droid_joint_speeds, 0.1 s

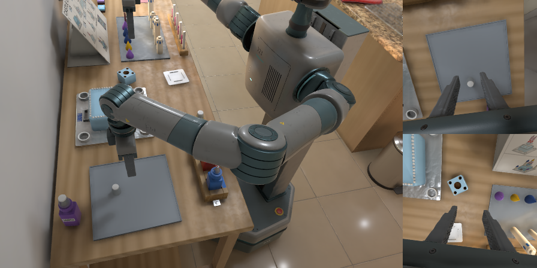R joints 124 79 -104 113 -77 105 -130, 458 -498 1067, 0 0 -100, -26 -96 0, 56. L joints 108 23 -105 84 108 -84 -134, 663 104 1006, -2 0 -100, 22 98 0, 45. Torso joints 659. Base. Camera 768 632 1767, -35 -55 -75, -89 45 9

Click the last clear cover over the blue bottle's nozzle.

[0.00, 0.00, 0.00, 0.00, 0.00, 0.00, 0.01, 0.56, -0.29, -0.25, -0.10, -0.49, -0.11, 0.18, 0.05, 0.65, 0.000, 0.000, 0.000, 0.00]
